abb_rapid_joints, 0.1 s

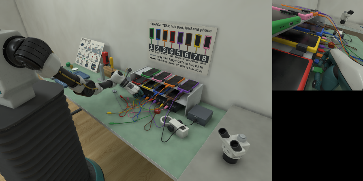R joints 35 2 41 -52 -78 135, 554 -396 770, 34 -31 -89, -42 -90 15, 10, tips 15 30 105, 17 65 109, 6 45 62, -10 43 56, -22 41 51. Torso joints 359. Base. Camera -380 -785 1442, 78 35 -52, 39 -92 -4
MoveAbsJ [34.5,1.7,40.9,-52.0,-77.9,134.8], vmax, fine, tool0;
g_MoveTo 9.9;
Set_thumb [15.2,30.4,105.2];
Set_index [17.3,65.2,108.6];
Set_middle [6.4,45.4,62.2];
Set_ring [-10.0,43.2,55.7];
Set_little [-21.7,41.5,50.8];
Set_torso [358.8];
Set_base [0.0,0.0,0.0];

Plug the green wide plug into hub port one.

MoveAbsJ [31.4,1.7,46.1,-51.7,-78.5,132.6], vmax, fine, tool0;
g_MoveTo 10.0;
Set_thumb [15.2,30.2,105.2];
Set_index [17.1,65.8,108.9];
Set_middle [6.5,45.4,62.1];
Set_ring [-10.2,43.5,55.4];
Set_little [-20.9,40.6,51.5];
Set_base [0.1,-0.1,0.0];
